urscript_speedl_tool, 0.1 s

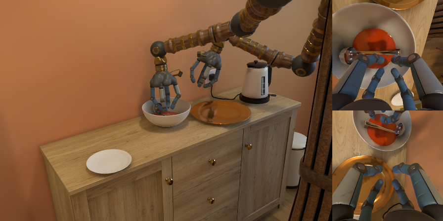R 165 545 1628, -43 90 -5, 7 9 99, 46, tips 0 -33 179, 33 0 179, 0 33 179, -33 0 179. L -16 612 1466, 10 98 -16, 98 -13 -16, 36, tips 0 28 178, 27 0 179, 0 -28 179, -28 0 179. Camera 1526, -1 40 92, 100 3 0

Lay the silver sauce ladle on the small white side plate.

speedl(in_tool([0.000, 0.000, 0.000, 0.00, 0.00, 0.00]), a=5) # right
rq_move(195) # right
set_thumb([0.000, 0.000, 0.000]) # right
set_index([0.000, 0.000, 0.000]) # right
set_middle([0.000, 0.000, 0.000]) # right
set_ring([0.000, 0.000, 0.000]) # right
speedl(in_tool([0.029, 0.035, 0.089, 0.00, 0.00, 0.00]), a=5) # left
rq_move(208) # left
set_thumb([0.000, 0.000, 0.000]) # left
set_index([0.000, 0.000, 0.000]) # left
set_middle([0.000, 0.000, 0.000]) # left
set_ring([0.000, 0.000, 0.000]) # left
